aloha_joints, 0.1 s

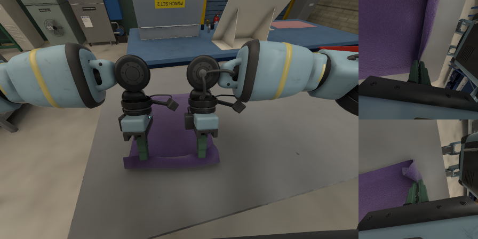R joints 134 25 -98 102 -56 92 -15, 400 -74 51, -47 -1 -88, -88 -1 47, 5. L joints 132 26 -95 103 123 -94 -14, 399 83 55, -46 1 -89, -89 0 46, 4. Torso joints 282. Base. Head -3 48. Camera 230 -4 381, 67 -3 -74, -5 -100 0
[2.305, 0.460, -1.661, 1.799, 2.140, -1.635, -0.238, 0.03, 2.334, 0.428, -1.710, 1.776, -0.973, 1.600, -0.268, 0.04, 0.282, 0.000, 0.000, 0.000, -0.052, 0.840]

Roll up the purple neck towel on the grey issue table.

[2.246, 0.421, -1.663, 1.648, 2.211, -1.718, -0.325, 0.03, 2.278, 0.392, -1.713, 1.639, -0.903, 1.681, -0.347, 0.04, 0.282, 0.000, 0.000, 0.000, -0.053, 0.840]
